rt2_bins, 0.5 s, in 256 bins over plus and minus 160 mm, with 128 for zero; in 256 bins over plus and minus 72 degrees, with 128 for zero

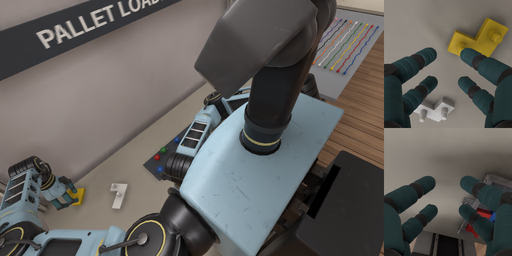R 203 81 975, -2 3 -100, 32 -95 -3, 25, tips 19 -21 131, 19 21 131, -19 21 131, -19 -20 131. L 564 373 942, -2 -1 -100, 95 -30 -1, 24, tips 19 21 131, 19 -20 131, -19 -20 131, -19 20 131. Base. Camera -17 217 1651, 49 -43 -76, -73 -68 -8

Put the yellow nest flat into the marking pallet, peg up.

0 128 128 128 128 128 128 197 128 128 128 128 128 128 128 128 128 128 128 128 136 132 125 129 128 130 199 128 128 128 128 128 128 128 128 128 128 128 128 128 128 128
